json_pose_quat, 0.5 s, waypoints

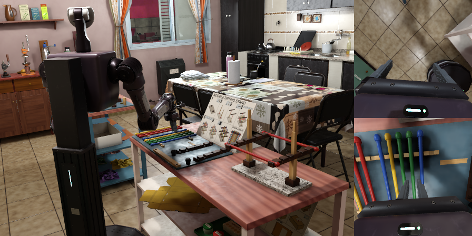R 563 -234 74, 11 -9 -99, -65 -76 0, 21. L 386 463 65, 13 9 -99, 0 -100 -9, 110. Base. Camera -1305 -993 725, 89 35 -27, 35 -93 -5
{"right": {"position": [0.563, -0.234, 0.074], "rotation": [0.025, 0.936, -0.345, 0.068], "gripper": 0.021}, "left": {"position": [0.386, 0.463, 0.065], "rotation": [0.043, -0.997, 0.000, -0.063], "gripper": 0.110}, "base": [0.000, 0.000, 0.000]}

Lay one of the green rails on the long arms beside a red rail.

{"right": {"position": [0.563, -0.234, 0.026], "rotation": [0.024, 0.934, -0.349, 0.063]}}
